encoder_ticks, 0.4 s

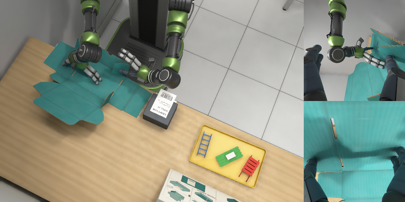R joints -28 10 79 -38 -103 -61, 504 -76 3, 14 1 -99, 3 100 1, 126, tips 0 -95 132, 12 95 133, -12 91 135. L joints 17 -3 89 52 -99 -109, 419 98 131, -4 -100 6, 9 -7 -99, 126, tips 0 85 140, 12 -83 142, -12 -83 142. Torso joints 723. Base. Camera 954 470 1489, -30 -12 -95, -43 90 2
1725,2167,2952,1613,878,1351,126,0,-95,132,12,95,133,-12,91,135,2240,2011,3063,2642,917,812,126,0,85,140,12,-83,142,-12,-83,142,723,0,0,2048

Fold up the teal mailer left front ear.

1726,2164,2942,1618,892,1356,126,0,-92,134,12,92,135,-12,90,135,2210,1977,3071,2659,953,813,126,0,81,141,12,-83,141,-12,-83,141,723,0,0,2048
